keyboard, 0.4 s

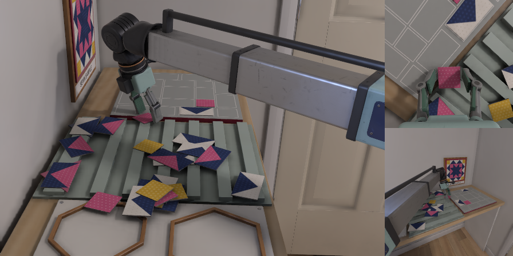R -95 479 1068, 23 95 22, 68 0 -74, 58. Base. Camera 510, 2 44 90, 100 -4 0

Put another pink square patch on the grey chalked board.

> x13
